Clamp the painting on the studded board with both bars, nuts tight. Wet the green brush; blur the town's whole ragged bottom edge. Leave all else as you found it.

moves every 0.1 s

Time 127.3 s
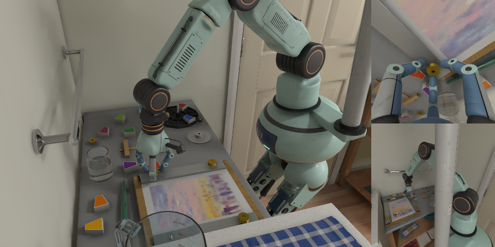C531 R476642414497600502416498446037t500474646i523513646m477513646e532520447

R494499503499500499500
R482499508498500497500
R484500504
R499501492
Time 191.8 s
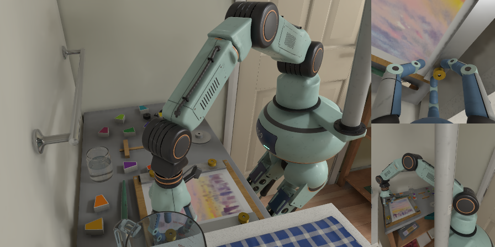C531 R489643365500600500527500404039t500473646i523514647m475515647e538537423

R494499480m502497500
R493501470m501499500
R492500472
R504501488i496500499m500501500
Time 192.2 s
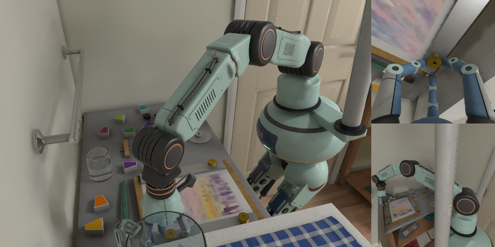C531 R486643356500600501527501404039t500473646i525514647m477513647e537548417

R520500505
R529499509
R530500507t500504500
R510500509t500505499
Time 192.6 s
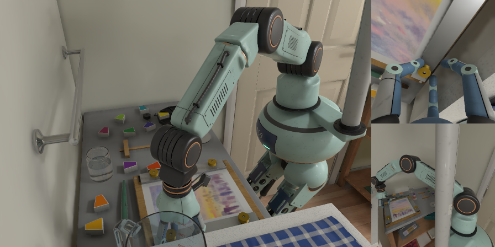C531 R496643357499600500528500404038t500472647i523513647m477513647e541538419

R486500515
R476500521
R479500521t500499500
R488500503m502494499
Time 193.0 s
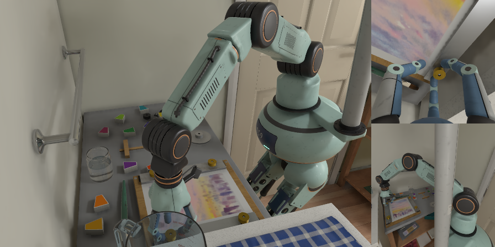C531 R489643365500600500527500404038t500474646i523513647m476515647e538537423

R494499480m501497499
R494501470m501499500
R492501472
R504501488i495501499m500501500
